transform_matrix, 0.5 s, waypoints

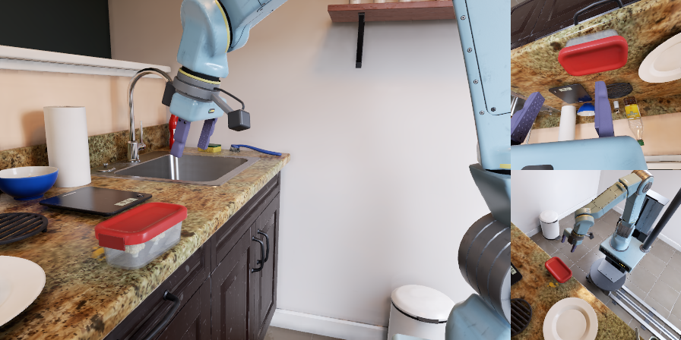R 524 -80 197, 33 -5 -94, 10 99 -1, 72. Camera 253 453 291, 26 -94 -21, -96 -27 2
matrix: -0.939 0.104 0.328 0.524 0.094 0.994 -0.047 -0.080 -0.332 -0.013 -0.943 0.197; gripper: 0.072

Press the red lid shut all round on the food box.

done
